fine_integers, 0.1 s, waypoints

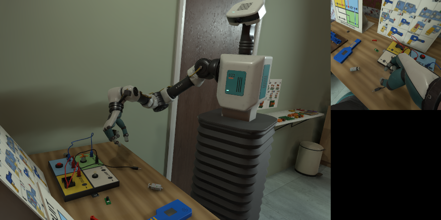R 453 -317 141, -18 56 -81, 97 -1 -22, 13, tips 15 27 124, 15 67 125, 7 43 74, -10 40 66, -22 39 60. Base. Camera 1079 367 501, -78 -58 -22, -61 79 7
45313,-31677,14102,-18792,-17299,-3461,1292,1549,2690,12391,1503,6653,12529,655,4311,7400,-994,4009,6578,-2153,3898,5970,0,0,0

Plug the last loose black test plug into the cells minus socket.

45025,-31653,14053,-18813,-17269,-3475,1350,1536,2700,12391,1486,6618,12524,647,4327,7381,-997,4018,6587,-2131,3896,5975,24,-10,9
